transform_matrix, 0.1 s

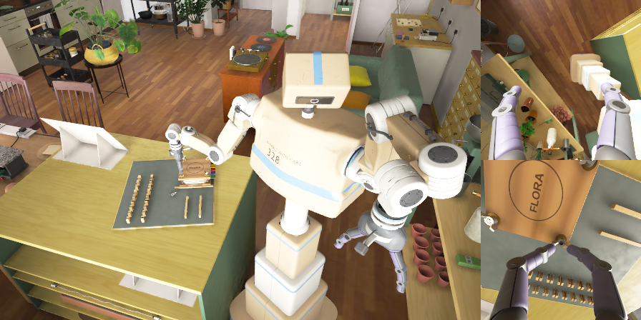R 159 -645 121, 0 1 -100, 42 91 1, 18, tips 0 -17 145, 0 17 146. L 339 424 615, 0 0 -100, 0 -100 0, 126, tips 0 75 146, 0 -74 147. Base. Camera 816 540 1241, -53 -57 -63, -73 68 -1
right matrix: -0.908 0.420 -0.002 0.159 0.420 0.908 0.009 -0.645 0.006 0.007 -1.000 0.121; gripper: 0.018; thumb: 0.000 -0.017 0.145; index: 0.000 0.017 0.146
left matrix: 1.000 0.000 -0.002 0.339 0.000 -1.000 0.000 0.424 -0.002 0.000 -1.000 0.615; gripper: 0.126; thumb: 0.000 0.075 0.146; index: 0.000 -0.074 0.147
base: 0.000 0.000 0.000

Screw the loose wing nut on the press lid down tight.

right matrix: -0.997 -0.082 0.001 0.160 -0.082 0.997 0.008 -0.644 -0.002 0.008 -1.000 0.120; index: 0.000 0.018 0.146
